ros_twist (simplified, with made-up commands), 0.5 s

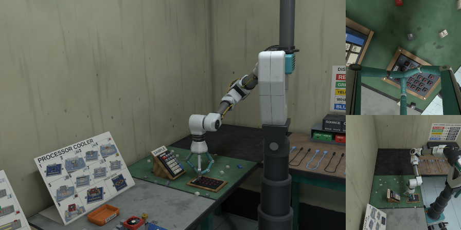R 378 -125 18, 0 0 -100, -98 19 0, 0, tips 0 -6 166, 5 3 167, -6 3 167. Base. Camera -156 1266 724, 42 -88 -24, -91 -42 -6

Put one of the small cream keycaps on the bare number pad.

twist: {linear: {x: -0.082, y: -0.189, z: -0.001}, angular: {x: -0.01, y: 0.00, z: -0.61}}
gripper: {position: 0.040}
thumb: {thumb_x: 0.000, thumb_y: -0.031, thumb_z: 0.002}
index: {index_x: 0.028, index_y: 0.016, index_z: 0.002}
middle: {middle_x: -0.026, middle_y: 0.015, middle_z: 0.002}
cmd_vel: {linear: {x: 0.000, y: 0.000}, angular: {z: 0.000}}
